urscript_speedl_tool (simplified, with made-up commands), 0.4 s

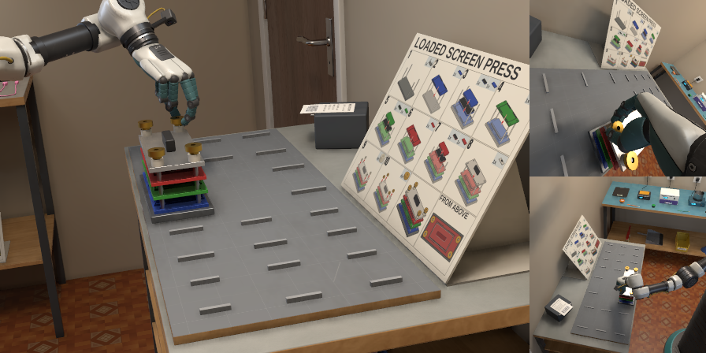R -182 334 1383, 1 100 0, 79 0 -62, 15, tips 22 34 123, 23 60 124, 8 68 126, -10 43 56, -22 41 51. Base. Camera 1327, -2 32 95, 100 7 0

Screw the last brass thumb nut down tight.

speedl(in_tool([-0.002, -0.001, -0.001, 0.01, 0.00, 0.00]), a=5)
rq_move(164)
set_thumb([-0.017, -0.033, 0.003])
set_index([0.002, 0.030, 0.004])
set_middle([-0.003, 0.008, 0.000])
set_ring([0.000, -0.002, 0.014])
set_little([-0.001, -0.002, 0.010])
set_base([0.000, 0.000, -0.002])
